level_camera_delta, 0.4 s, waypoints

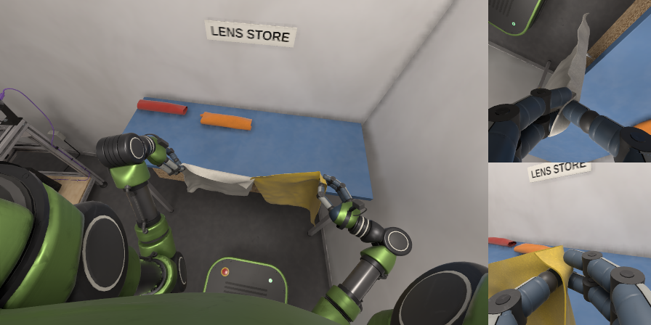R 261 603 291, -34 0 94, 94 0 34, 0, tips 0 -6 146, 12 3 148, -12 1 146. L -216 598 348, 39 92 8, -36 7 93, 0, tips 0 2 142, 12 -7 146, -12 -7 146. Base. Camera 1630, 0 86 51, 100 0 0

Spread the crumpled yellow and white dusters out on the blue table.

R500500500500500500501t500519490i500483491m500487494 L500500500t500490495i500511494m500512494 B500500500
